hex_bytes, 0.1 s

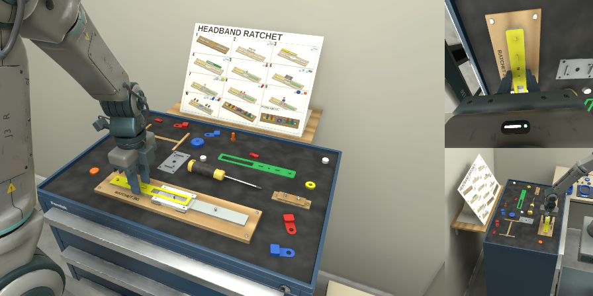R -196 509 582, 2 100 0, 39 0 92, 29. Base. Camera 538, 0 57 82, 100 0 0

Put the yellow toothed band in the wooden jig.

80280181B7FF8037E2FFF800800800
